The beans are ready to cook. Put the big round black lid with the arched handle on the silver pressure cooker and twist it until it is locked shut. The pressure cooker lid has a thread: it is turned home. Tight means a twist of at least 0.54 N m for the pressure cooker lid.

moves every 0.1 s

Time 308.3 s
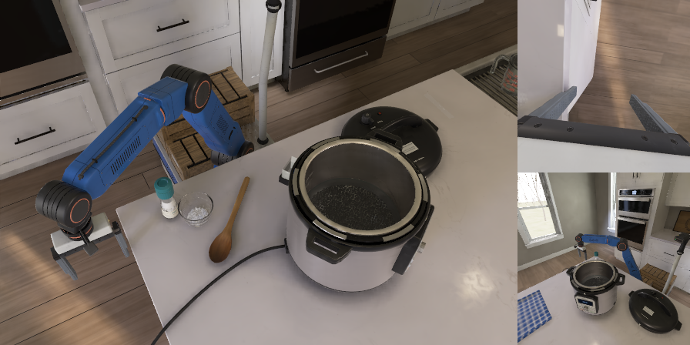C551 R394769387500600500412500452128

R500498501500500500460
R502492502500499500460
R503483503500497500460
R505471504500495500500
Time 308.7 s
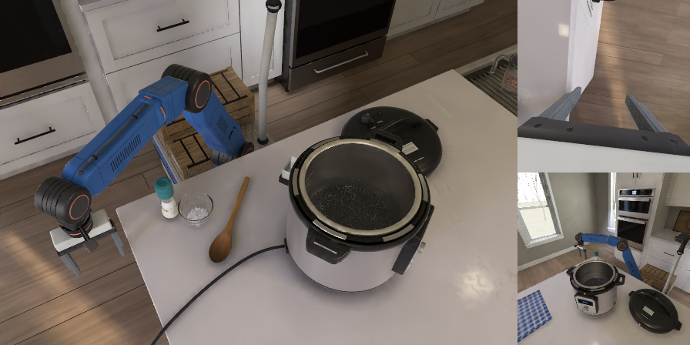C551 R395767387500600500413500450107

R506462504499494500463
R509452505498492499500
R512442506496490497500
R517438510495489496500
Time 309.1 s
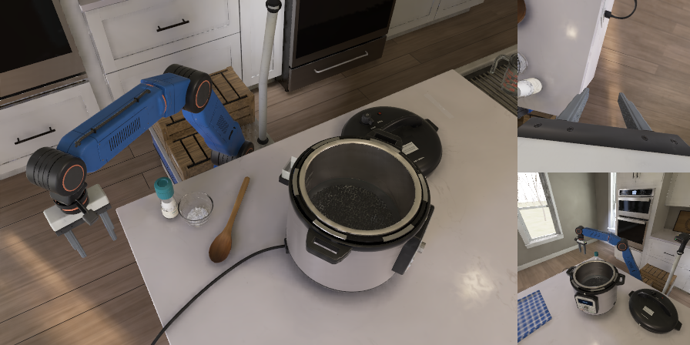C551 R399743389503600496421500438070

R522439515495488495500
R530445521495488495500
R537453526495488495500
R544461532495488495500
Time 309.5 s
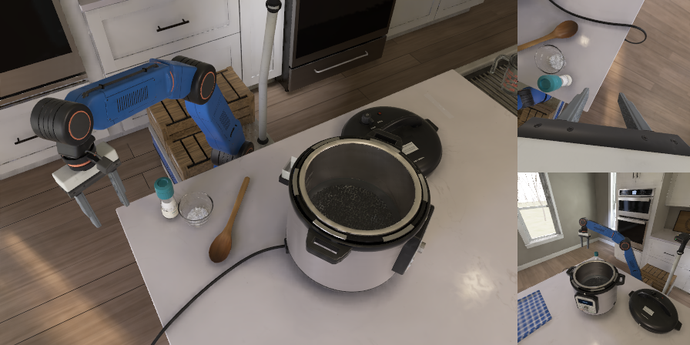C551 R414722398511599489434499425070

R547472537496489494500
R550482540496489494500
R552490541496488494500
R553494542497488493500
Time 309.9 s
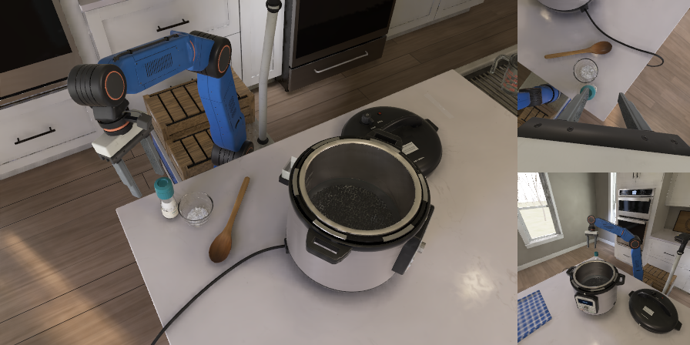C551 R435716415521597486448499415070

R552497542497488493500
R553498542497488493500
R553497543497489493500
R552497542498489493500
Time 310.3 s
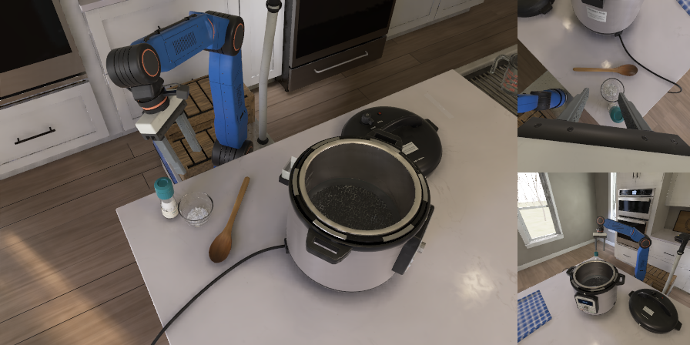C551 R456715431531594486462499408070

R553497542498488493500
R554497541498488493500
R554497541499488493500
R554497540499488493500
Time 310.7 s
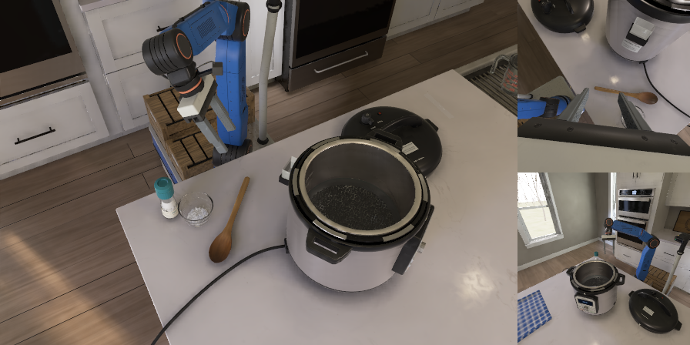C551 R482715451543590491481500402070

R555497539499488493500
R556497539500489492500
R556497538500489492500
R557496537500488492500
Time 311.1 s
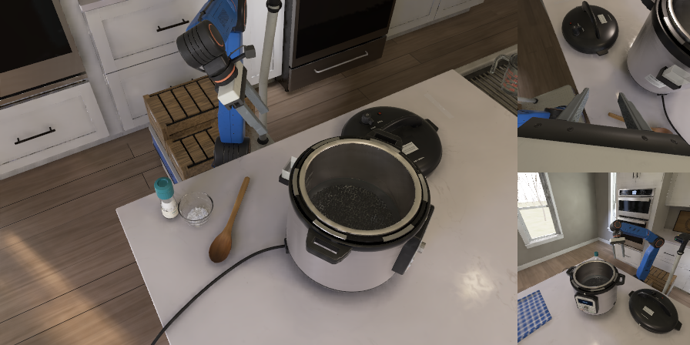C551 R506714467553585498498500400070

R558496535500488492500
R559497532501488492500
R560497531501488492500
R561497528501488492500
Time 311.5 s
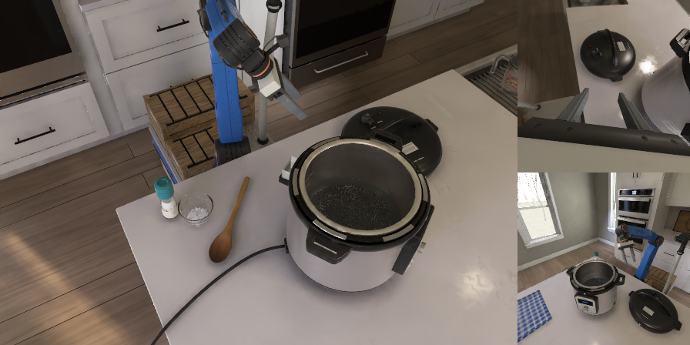C551 R532714481561579510516500401070

R562496526502488492500
R563497523502489492500
R564498521502489492500
R564498519503488492500
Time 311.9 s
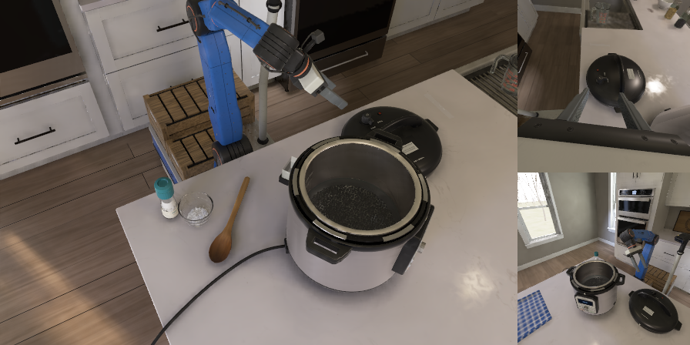C551 R559714491565572523533500406070

R565500517503488492500
R565503516503489492500
R565506515503491493500
R559508511502495496500
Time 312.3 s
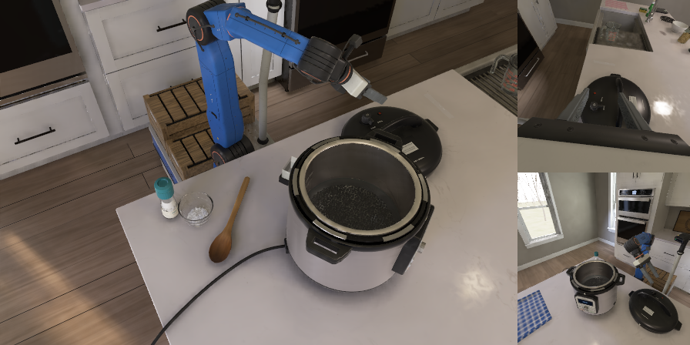C551 R587716498567566535547500412070

R550509508501498498500
R538507505
R528506502
R517504501
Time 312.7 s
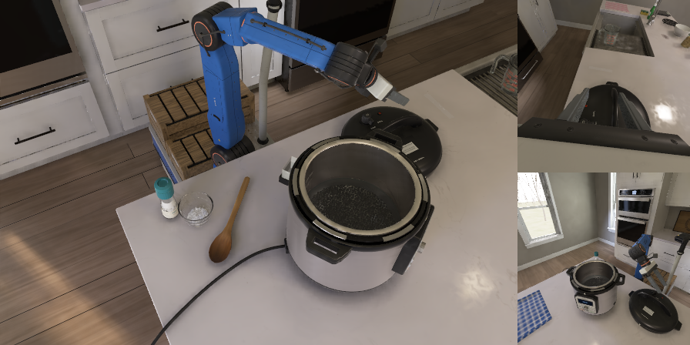C551 R600719500567565536548500412070

R508502500
hold
R500498501
hold
hold
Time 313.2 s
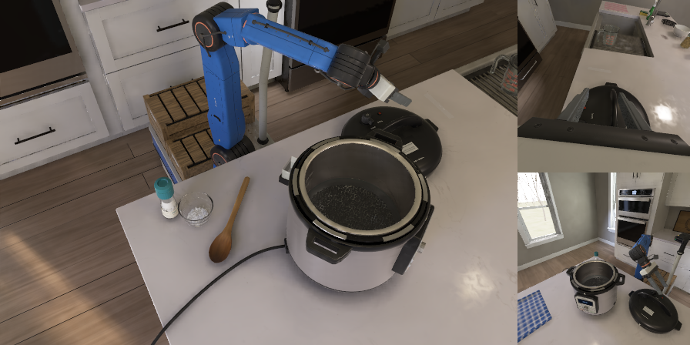C551 R603720500567565536548500412070

R500498501
R500497501
hold
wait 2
R502501497500500499500
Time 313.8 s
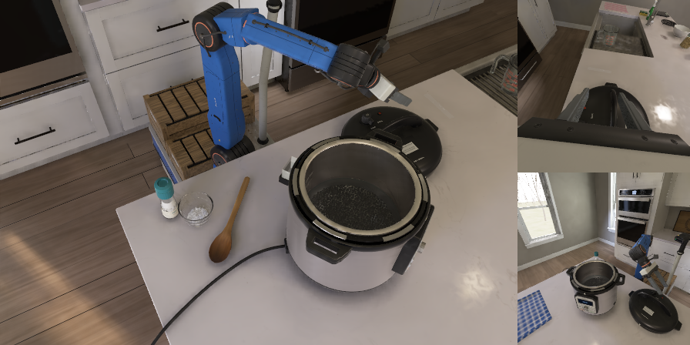C551 R603720500567565536548500412070

R506504492501500499500
R509509486501500498500
R511513483501500498500
R510518485501500498500
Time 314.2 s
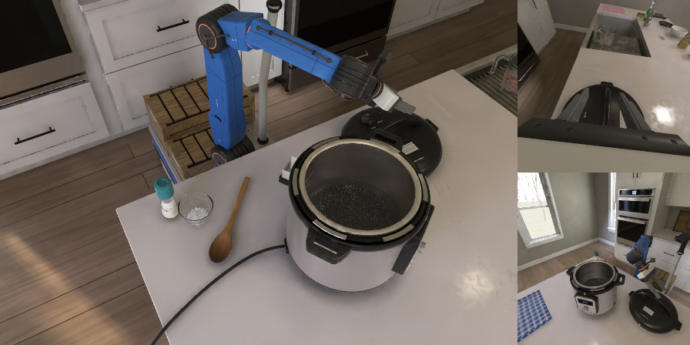C551 R605723495569563537548500412070

R508522490501500498500
R504524496
R502525500500500499500
R501523502
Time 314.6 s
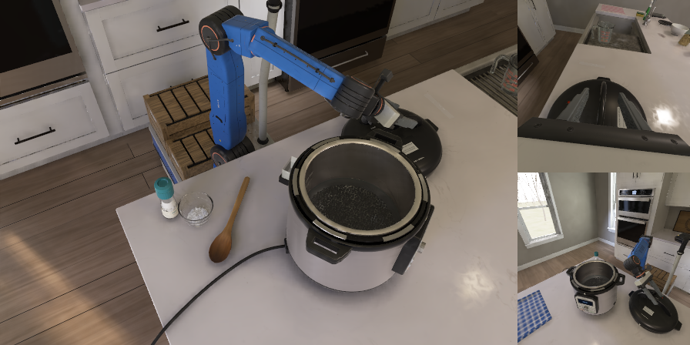C551 R608734491570560538548500412070

R500519501
R500514501
R500509501
R500504501
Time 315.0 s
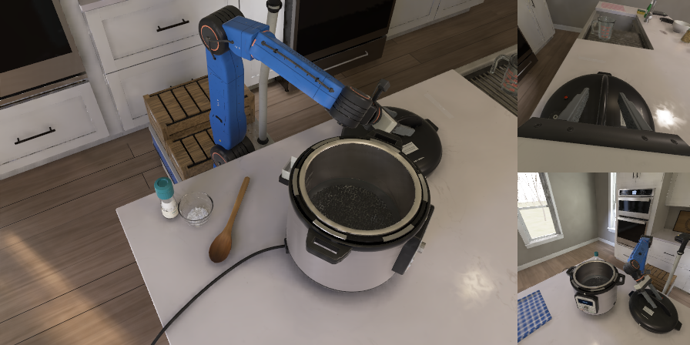C551 R609742491570560538548500412070

hold
R500498501500500500460
R500498501500500500460
R500499501500500500460
hold
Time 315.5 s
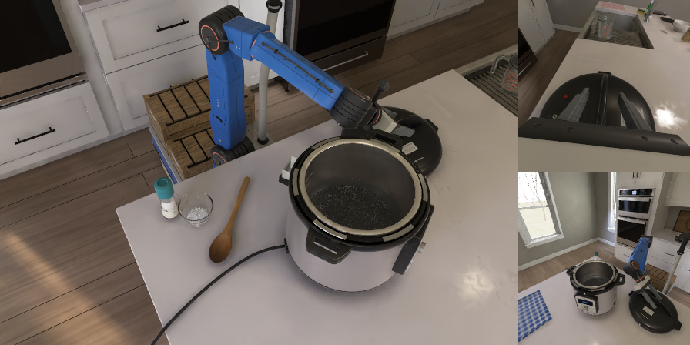C551 R609743491570560538548500412061

R500498501500500500460
R500498501500501500465
R500497501
R500492501
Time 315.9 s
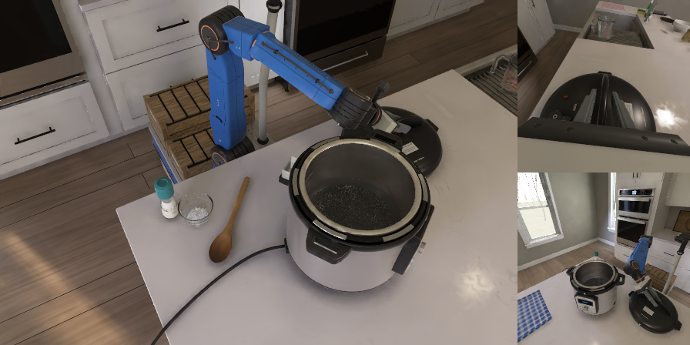C551 R609743491570560538548500412036

R500486501
R499477502
R498472501
R498469500
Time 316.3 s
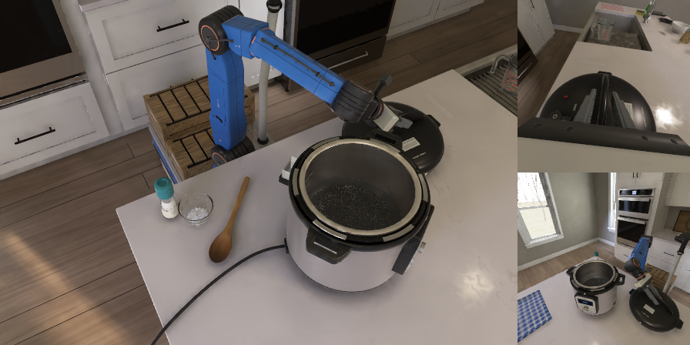C551 R609736491570561538547501412036

R499472500
R499479500
R499485501
R499490501
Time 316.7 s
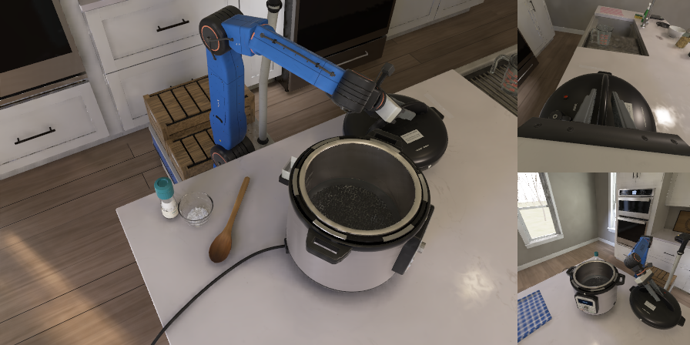C551 R609728491570560538547500412036

R499493501
hold
hold
R500488502500501500500
R501480503500503500500
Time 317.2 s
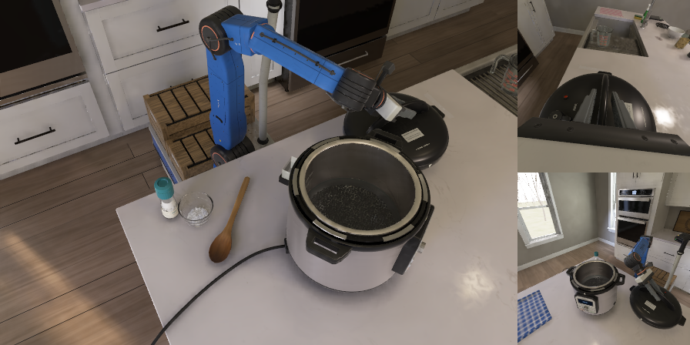C551 R609728491571560538547500412036

R501470504499504500500
R502463504500505500500
R503454505500507499500
R504447506500509499500
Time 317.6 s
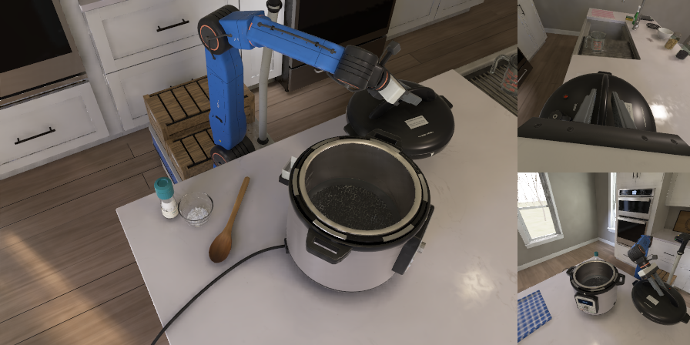C551 R610713492573561531538500408036

R503443506500509499500
R502443504500509498500
R500444499500509498500
R496444493500509499500
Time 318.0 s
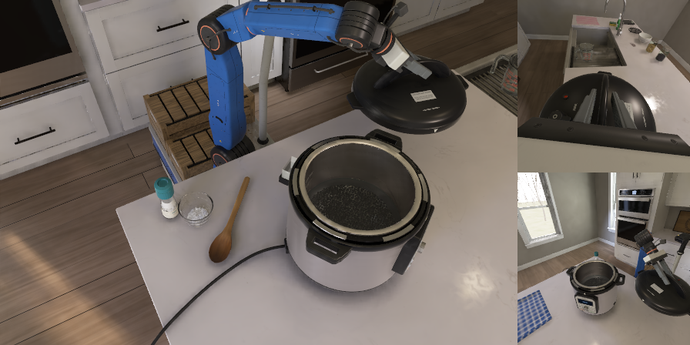C551 R611689493577561519523500403036

R492449483500508499500
R487455474500508498500
R482464465500509498500
R478473459499510498500
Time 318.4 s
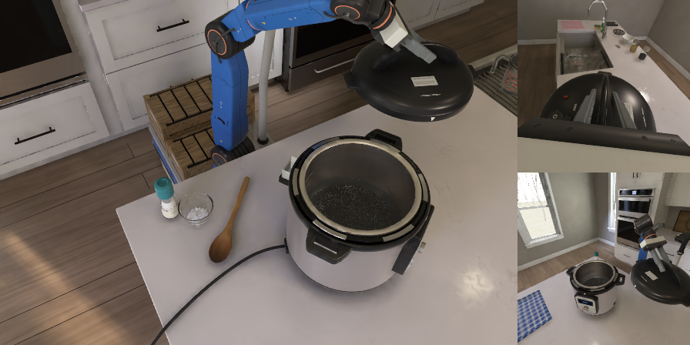C551 R606671482579561508510501401036

R476483455499510499500
R475490453500510499500
R475495451500510499500
R473496452500510500500
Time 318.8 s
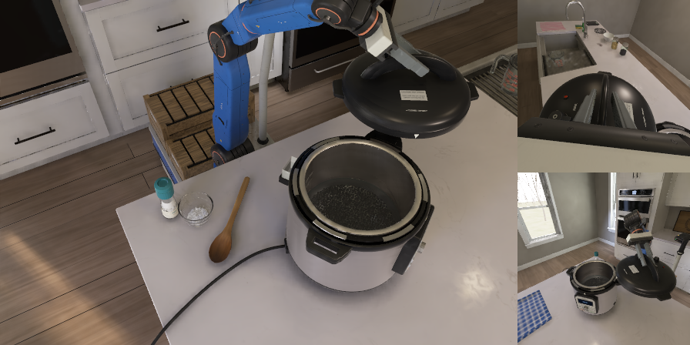C551 R596667462580560496495500400036

R473497452500510500500
R474497452500509500500
R474498452500509500500
R473497452500510500500
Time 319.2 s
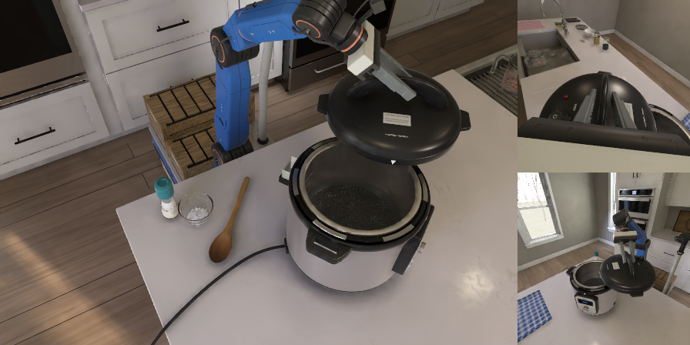C551 R584667440578560485481500402036

R473497452500510499500
R473497452500510500500
R473498452500510500500
R474498453500510500500
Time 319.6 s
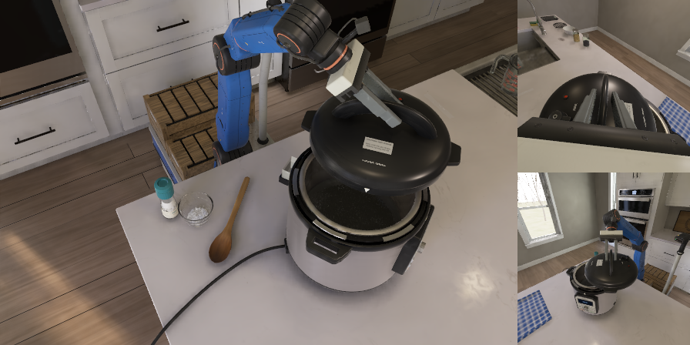C551 R574667422575561475468500405036

R476499459499507499500
R480502464499505500500
R483504471500503500500
R487506477
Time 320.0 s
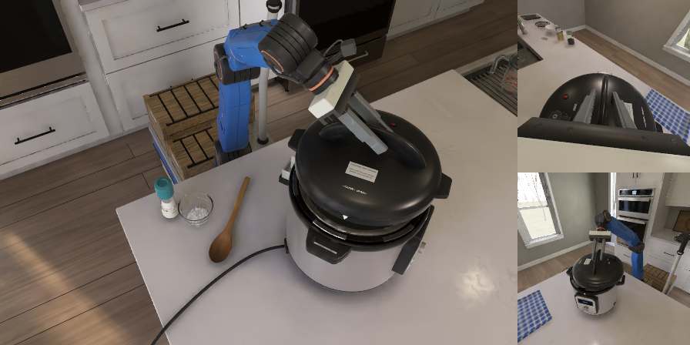C551 R564669402573560467459500409036

R490504485
R493503490
R496499497
R498497501
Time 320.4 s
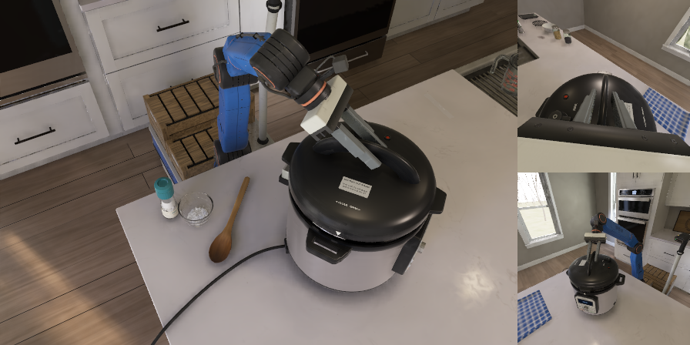C551 R561672397573560467459500409036

hold
hold
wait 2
R500495503
R501494504
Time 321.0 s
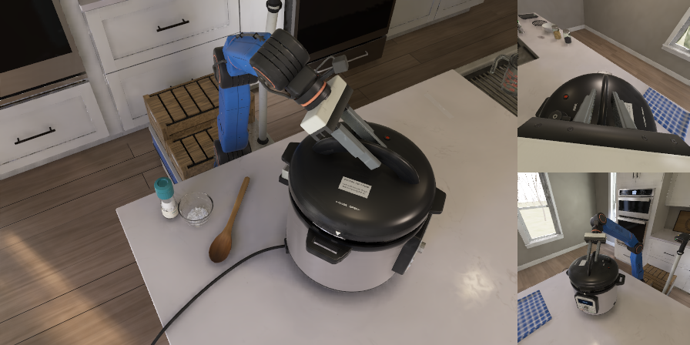C551 R561672397573560467459500409036

hold
hold
R499496502
hold
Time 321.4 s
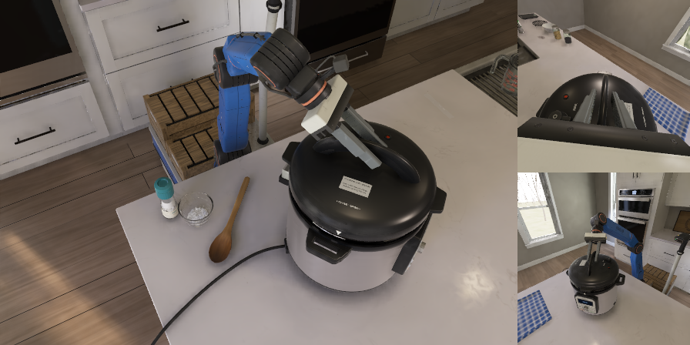C551 R561672397573560467459500409036

R500496502
R500498502
R500500502
R500500503
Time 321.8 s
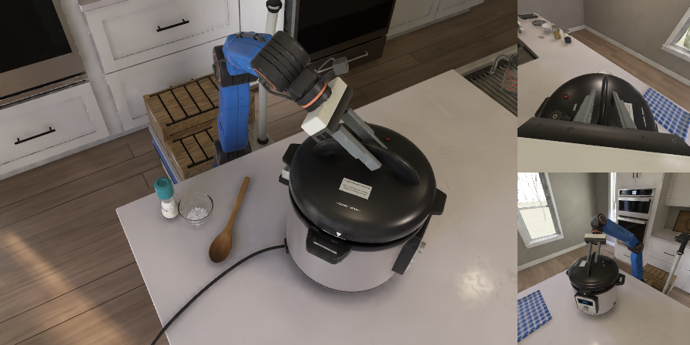C551 R561674397573560467459500409036

R500500503
R499500502
R499501502
R500501502
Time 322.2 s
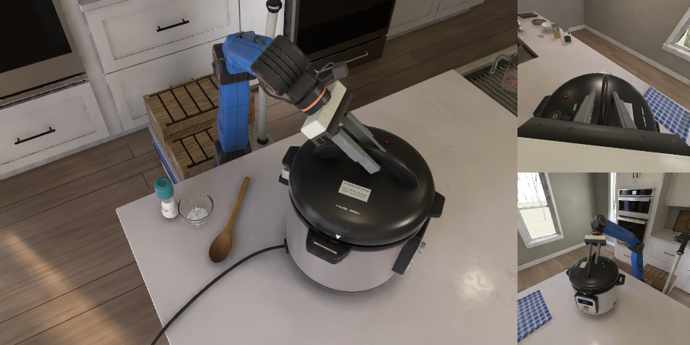C551 R561676397573560467459500409036

R500500503
R499501503
R499500503
R500501502
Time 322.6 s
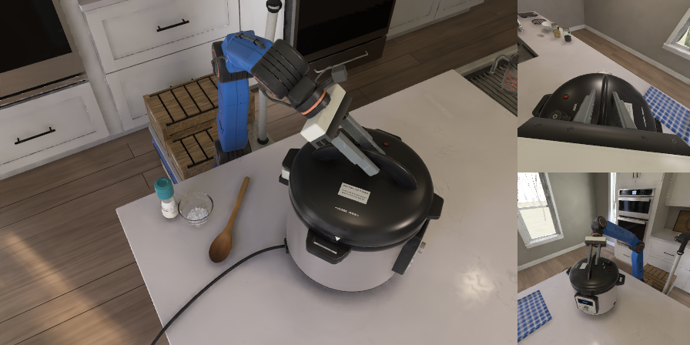C551 R561678397573560467459500409036

R500501502
R500495502
hold
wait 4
R499497501500503500500
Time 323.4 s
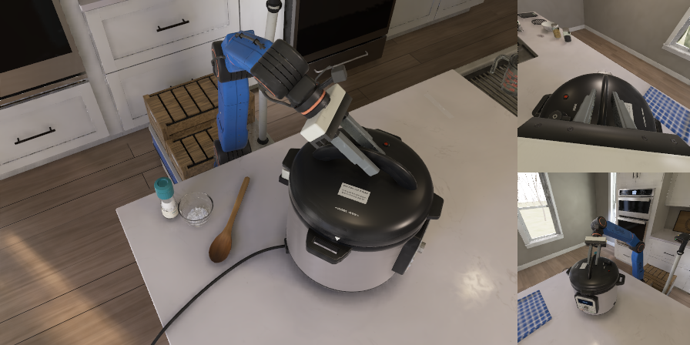C551 R561678397573560466458500409036

R499498500500506501500
R499499500500510501500
R498500499500512501500
R498500499500514501500
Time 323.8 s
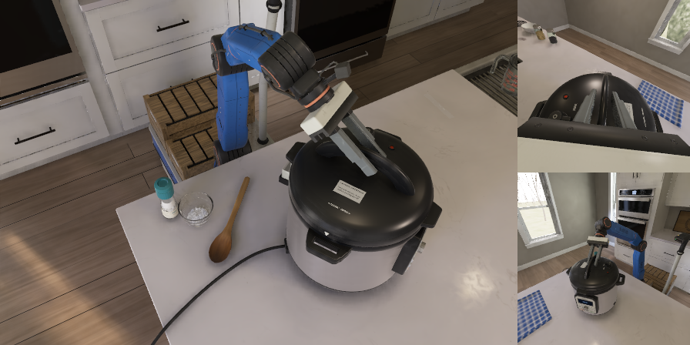C551 R561678396566560455443500418036

R498501498500515501500
R498501498500516501500
R497500499500516501500
R497500499500515500500
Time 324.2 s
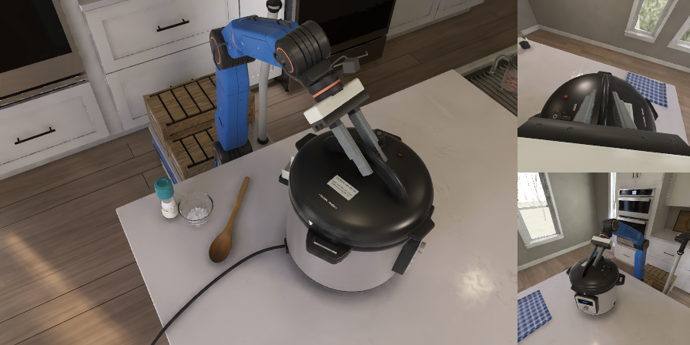C551 R560678395554560441426500432036

R497500499500513500500
R498500499500511501500
R498500500500509501500
R498500500500507501500
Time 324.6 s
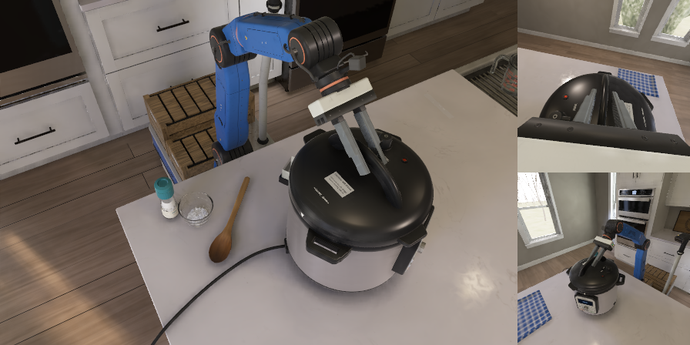C551 R559678394543560433416500446036

R498500500500506501500
R498500500500506501500
R498500500500507501500
R498500500500507501500
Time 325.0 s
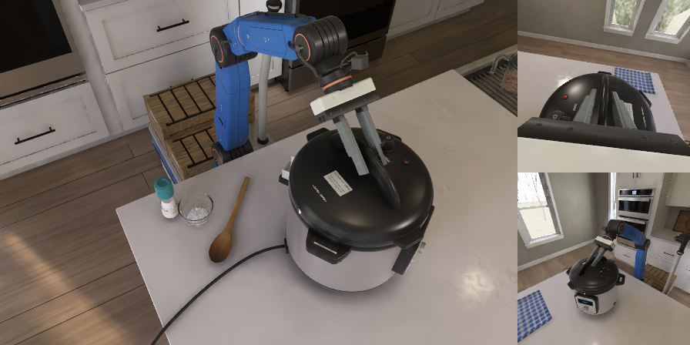C551 R559678394539560430413500451036

R498499500500508500500
R500495502500500500500
hold
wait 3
R499495502500502500500
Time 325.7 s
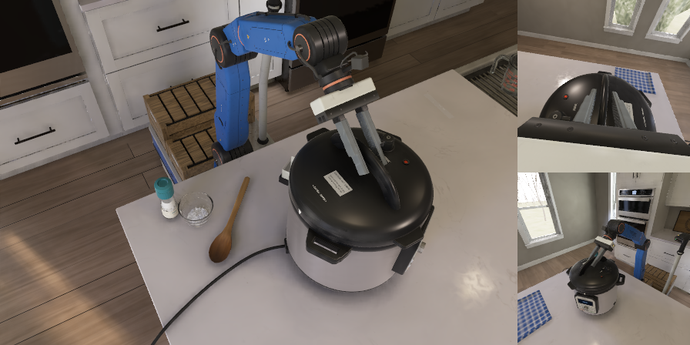C551 R559678394540560431413500451036

R499498501499504500534
hold
R499498501500504500500
hold
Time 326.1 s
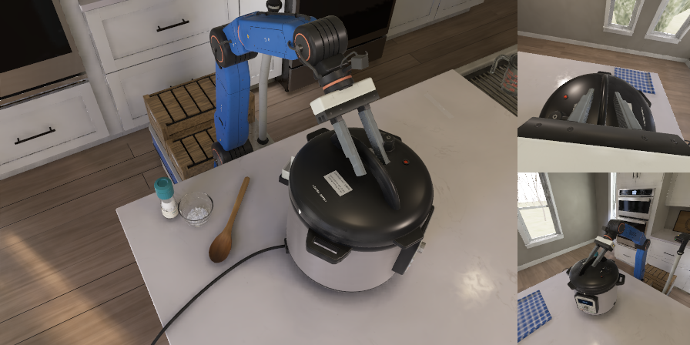C551 R558678394539560430412500452063

R500498501
hold
R500497502
R497491508
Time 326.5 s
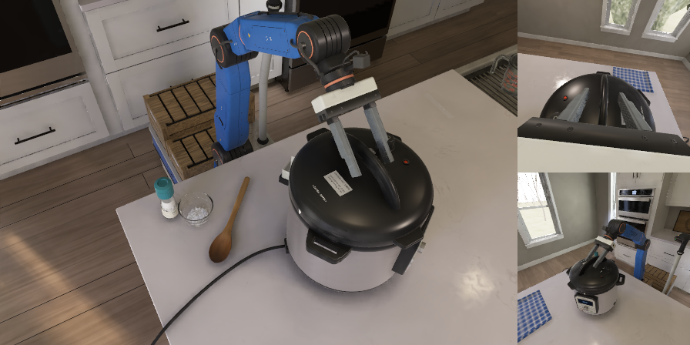C551 R558678395537560429411500454070

R493483514
R489473522
R487466528
R485462531
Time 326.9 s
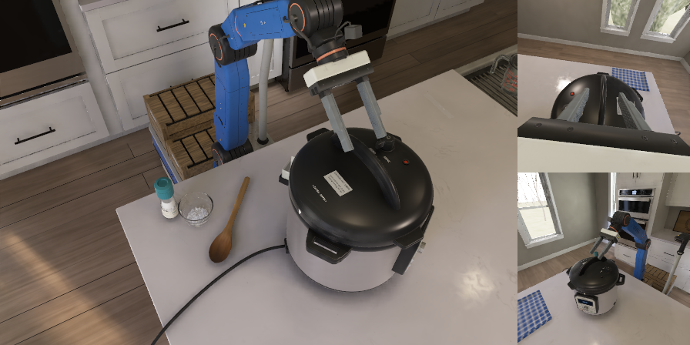C551 R553666404537560429411500454070

R485464530
R488468526
R490473522
R493480516
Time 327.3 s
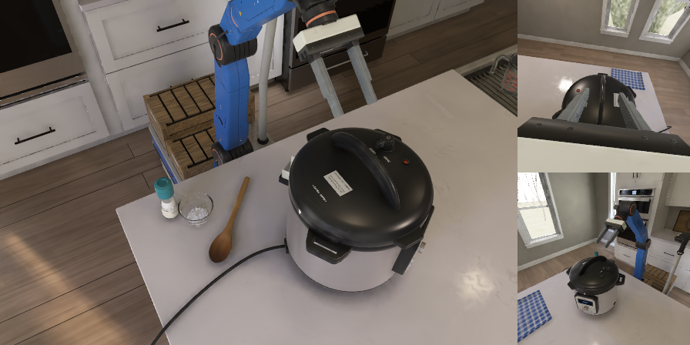C551 R548653414537560429411500454070

R495485512
R497492507
R499496503
hold
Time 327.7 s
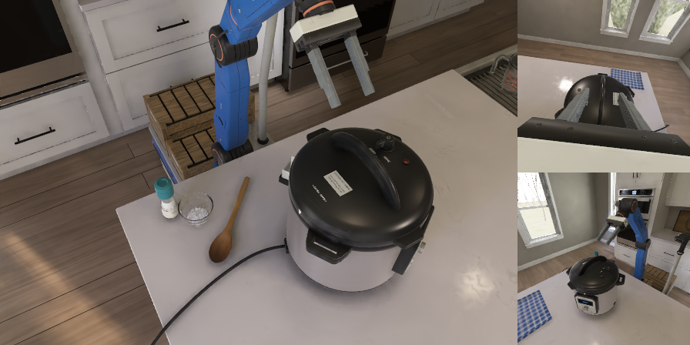C551 R547651416537560429411500454070

hold
hold
hold
hold
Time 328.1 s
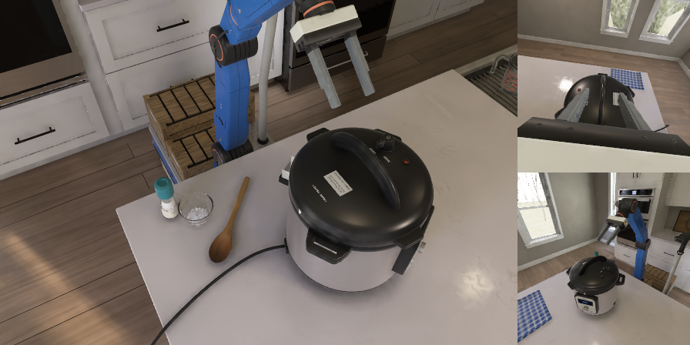C551 R547651416537560429411500454070

hold
hold
hold
hold
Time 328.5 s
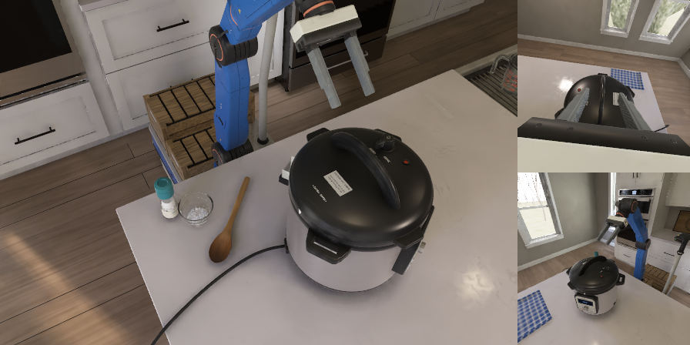C551 R547651416537560429411500454070

done
